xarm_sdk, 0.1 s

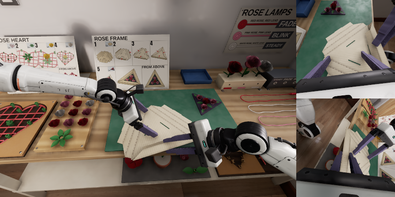R 391 -5 804, 11 70 -71, 73 43 54, 28. L 491 93 791, 27 -47 -84, -86 -50 0, 128. Base. Head 13 44. Camera 149 18 1275, 70 16 -70, 23 -97 0
right.set_servo_cartesian([391.1, -5.0, 803.6, 142.7, -27.5, 139.7])
right.set_gripper_position(187)
left.set_servo_cartesian([491.2, 93.0, 790.7, 179.9, -32.8, -59.7])
left.set_gripper_position(850)
base.move(0.0, 0.0, 0.0)
head.move(13.1, 44.3)

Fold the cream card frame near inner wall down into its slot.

right.set_servo_cartesian([399.2, -0.8, 803.0, 148.8, -29.4, 136.8])
right.set_gripper_position(167)
left.set_servo_cartesian([487.0, 93.8, 782.9, 178.3, -32.0, -58.8])
base.move(0.1, 0.1, 0.0)
